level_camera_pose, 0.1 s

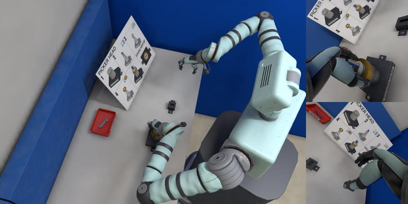R 205 1170 840, 0 100 0, -91 0 41, 54, tips 13 6 104, 18 72 105, 4 72 106. L 57 1305 568, -1 100 -1, 72 0 -70, 52, tips 13 -6 105, 18 -71 105, 3 -71 105. Base. Camera 1397, 2 87 49, 100 -3 0
R551792460500600500409500541054t500500500i500500500m500500500 L514826392499600499572500430052t500500500i500500500m500500500 B500500500

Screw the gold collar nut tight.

R551793460500600500409500541054t500499500i500501500 L514826392500600500535499406035t502465492i499522496m501513497
